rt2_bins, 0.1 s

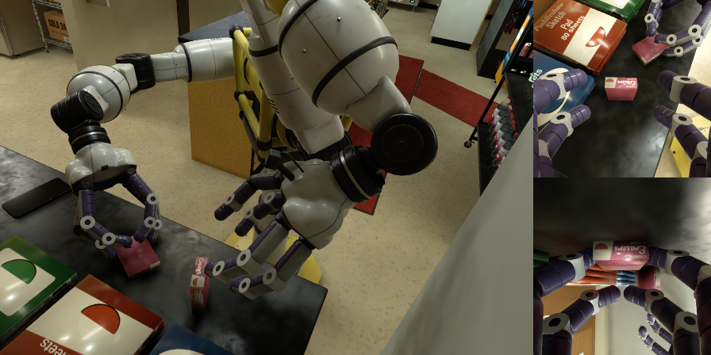R 534 493 45, -29 77 -56, -94 -35 0, 63, tips 29 -45 235, 29 43 235, -29 14 227, -29 -15 227. L 341 660 180, 68 -20 -71, -28 -96 1, 100, tips 29 62 235, 29 -63 234, -29 -63 234, -29 63 235. Camera 435 1061 671, -26 -74 -62, -96 27 9

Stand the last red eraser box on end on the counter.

0 128 128 136 129 126 129 195 128 128 128 128 128 128 128 128 128 128 128 128 128 128 128 128 128 128 129 128 128 128 128 128 128 128 128 128 128 128 128
